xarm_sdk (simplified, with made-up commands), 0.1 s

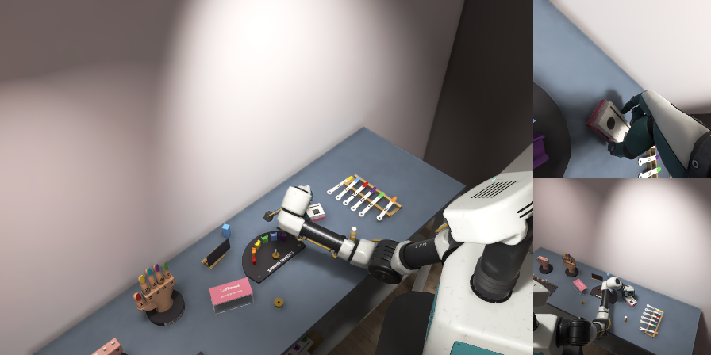R 497 -452 29, -32 -24 -92, 61 -79 -1, 40, tips 15 9 124, 15 84 125, 6 44 68, -10 40 60, -22 41 54. Base. Camera 175 569 1262, 29 -65 -71, -93 -38 -4
arm.set_servo_cartesian([496.7, -451.7, 29.3, -179.6, 23.8, 37.9])
arm.set_gripper_position(355)
arm.move_thumb(15.0, 8.6, 124.4)
arm.move_index(15.0, 83.9, 125.3)
arm.move_middle(6.2, 43.6, 68.2)
arm.move_ring(-10.0, 40.3, 60.5)
arm.move_little(-22.1, 41.1, 54.3)
base.move(0.0, 0.0, 0.0)

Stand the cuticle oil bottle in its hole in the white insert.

arm.set_servo_cartesian([496.8, -451.6, 30.8, -179.6, 23.8, 37.9])
arm.set_gripper_position(350)
arm.move_thumb(15.3, 9.5, 124.4)
arm.move_index(15.0, 84.1, 125.3)
arm.move_middle(6.2, 43.6, 73.7)
arm.move_ring(-10.3, 40.5, 62.0)
arm.move_little(-21.1, 39.4, 58.0)
base.move(-0.1, -0.1, 0.0)
